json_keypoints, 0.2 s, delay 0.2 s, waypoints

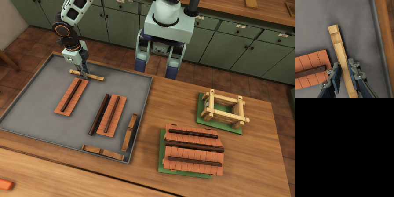R 418 -339 31, 0 0 -100, -100 1 0, 19. Base. Camera 840 53 671, -49 -5 -87, -23 97 8
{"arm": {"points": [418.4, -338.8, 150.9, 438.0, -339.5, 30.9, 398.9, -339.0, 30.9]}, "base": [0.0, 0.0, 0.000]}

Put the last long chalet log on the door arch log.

{"arm": {"points": [418.1, -337.5, 160.9, 428.4, -339.3, 40.9, 408.4, -339.2, 40.8]}}
